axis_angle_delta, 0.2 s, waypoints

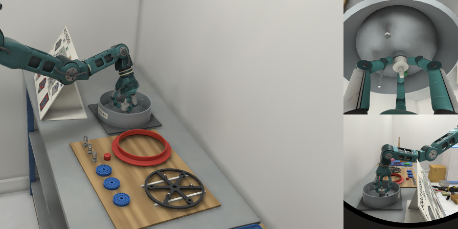R 630 223 61, 6 23 -97, -38 90 19, 40, tips 0 -29 152, 23 14 152, -25 14 153. Base. Camera 75 -1301 945, 40 78 -49, 91 -39 13

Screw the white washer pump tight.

position: 0.0 0.0 0.0; rotation: 0.01 -0.02 1.00 27.1; gripper: 4.3; thumb: 0.0 -0.1 0.0; index: 0.2 0.1 0.0; middle: 0.0 0.1 0.0
base: 0.0 0.0 0.0
